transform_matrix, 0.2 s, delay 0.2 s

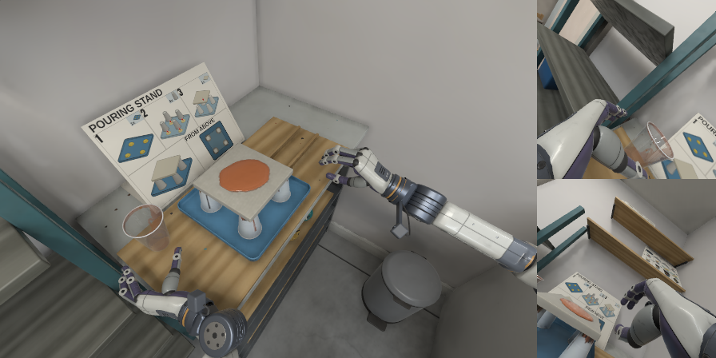R 559 -324 1054, 85 32 -42, 39 15 91, 34, tips 15 22 124, 24 71 126, 6 72 125, -10 40 66, -21 39 59. L 656 119 970, 96 -24 -13, -24 -97 0, 96, tips 15 11 123, 21 -100 126, 4 -106 126, -13 -106 122, -28 -104 102. Base. Camera 320 50 1515, 51 -40 -77, -63 -78 -1
right matrix: -0.354 0.393 0.849 0.559 0.935 0.152 0.319 -0.324 -0.003 0.907 -0.421 1.054; gripper: 0.034; thumb: 0.015 0.022 0.124; index: 0.024 0.071 0.126; middle: 0.006 0.072 0.125; ring: -0.010 0.040 0.066; little: -0.021 0.039 0.059
left matrix: 0.124 -0.241 0.962 0.656 -0.029 -0.970 -0.240 0.119 0.992 0.002 -0.128 0.970; gripper: 0.096; thumb: 0.015 0.011 0.123; index: 0.021 -0.100 0.126; middle: 0.004 -0.106 0.126; ring: -0.013 -0.106 0.122; little: -0.028 -0.104 0.102
base: 0.000 0.000 0.000

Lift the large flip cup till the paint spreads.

right matrix: -0.353 0.393 0.849 0.559 0.936 0.152 0.319 -0.324 -0.004 0.907 -0.421 1.054; gripper: 0.035; thumb: 0.014 0.022 0.125; index: 0.024 0.072 0.126; ring: -0.010 0.039 0.066; little: -0.021 0.039 0.060
left matrix: 0.121 -0.240 0.963 0.607 -0.029 -0.971 -0.238 0.132 0.992 0.001 -0.125 1.032; index: 0.021 -0.105 0.124; middle: 0.004 -0.106 0.125
